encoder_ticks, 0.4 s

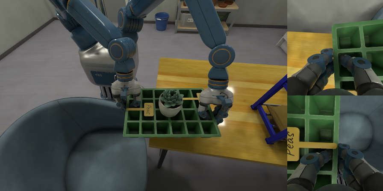R joints -43 65 8 71 133 -51 -23, 488 250 854, 38 5 -92, 13 -99 0, 1, tips 0 -15 114, 15 10 120, -16 7 119. L joints 34 30 -15 85 25 27 29, 495 577 855, 51 11 -85, 13 -99 -5, 2, tips 0 17 115, 14 -9 119, -16 -5 117. Torso joints 59. Camera 768 371 1292, -61 -12 -78, -15 99 -3
1554,2782,2134,2859,3564,1469,1790,1,0,-15,114,15,10,120,-16,7,119,2431,2391,1882,3019,2336,2356,2376,2,0,17,115,14,-9,119,-16,-5,117,59

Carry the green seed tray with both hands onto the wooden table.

1469,2870,2156,2723,3589,1403,1797,0,0,3,101,15,-10,106,-15,-10,107,2565,2402,1910,2947,2372,2414,2280,0,0,0,102,15,11,105,-14,7,109,59
